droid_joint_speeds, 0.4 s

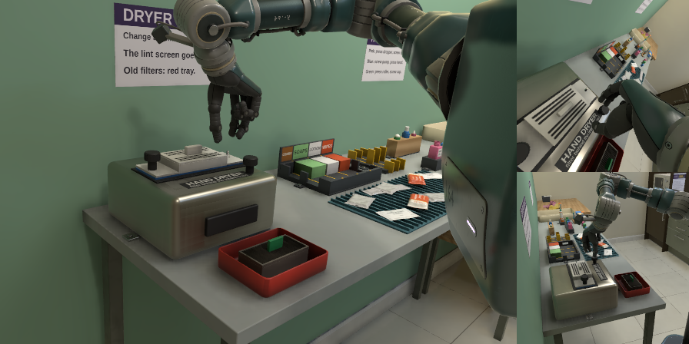R joints 132 66 -133 113 -96 113 -32, 419 -392 194, 0 -1 -100, -35 -94 1, 40, tips 15 19 124, 23 75 125, 6 75 125, -10 40 66, -21 39 59. Torso joints 705. Base. Camera 215 378 372, 17 -94 -30, -98 -20 8

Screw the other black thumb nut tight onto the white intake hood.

[0.00, 1.14, 0.51, 0.72, -1.00, -0.43, -2.34, 0.57, 0.000, 0.000, 0.000, 0.000, 0.000, 0.000, 0.000, 0.000, 0.000, 0.000, 0.000, 0.000, 0.000, 0.000, 0.000, 0.001, 0.000, 0.000, 0.000]
